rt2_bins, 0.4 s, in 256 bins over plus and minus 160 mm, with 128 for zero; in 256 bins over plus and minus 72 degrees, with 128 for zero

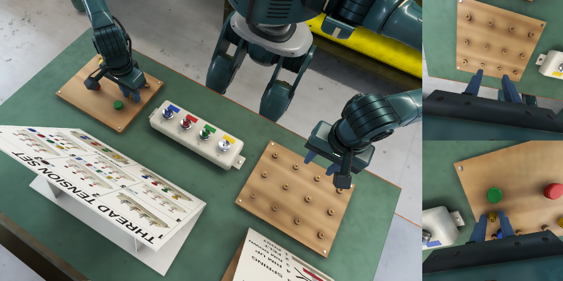R 447 -208 29, 0 0 -100, 1 -100 0, 27. L 406 329 130, -1 0 -100, 1 -100 0, 42. Base. Camera 734 225 706, -38 -21 -90, -53 85 3

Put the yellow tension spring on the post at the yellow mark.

0 128 128 128 128 128 128 237 128 128 128 128 128 128 157 128 128 128
